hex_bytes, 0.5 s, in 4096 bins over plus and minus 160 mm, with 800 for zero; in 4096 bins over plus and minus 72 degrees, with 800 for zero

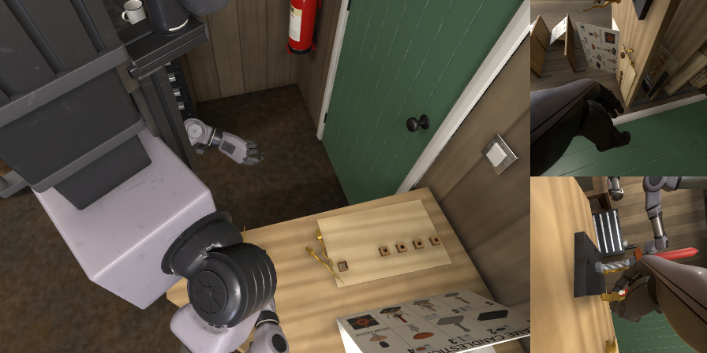R -14 1029 259, 33 68 66, -67 -33 67, 2, tips 15 35 123, 22 60 125, 5 45 62, -12 43 56, -28 41 51. L -44 931 665, 71 54 46, -56 1 83, 33, tips 15 -23 124, 23 -70 125, 5 -70 125, -11 -40 66, -27 -38 59. Base. Camera 1100, -1 85 52, 100 1 0

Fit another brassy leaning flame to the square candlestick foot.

AD5B78668619792679FFF800800800800800800800800800800800800800800800800800800800800800A7E800800800800800800800800800800800800800800800800800800
